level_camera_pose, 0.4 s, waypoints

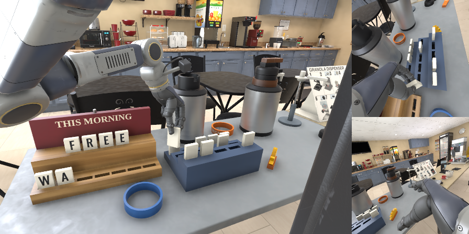R 475 124 370, -53 58 62, 58 -28 77, 96, tips 15 -12 123, 21 106 124, 4 106 125, -13 107 122, -28 104 102. L 1 274 554, 1 94 -35, -55 -28 -79, 8, tips 15 -35 124, 24 -58 126, 6 -58 126, -10 -41 57, -22 -41 52. Base. Camera 1173, 1 39 92, 100 -2 0
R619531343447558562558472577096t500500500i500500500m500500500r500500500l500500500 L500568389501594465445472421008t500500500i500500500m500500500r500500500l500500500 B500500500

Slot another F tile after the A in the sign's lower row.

L488570384486594468414473458000t501487496i499507498m500508496r500499499
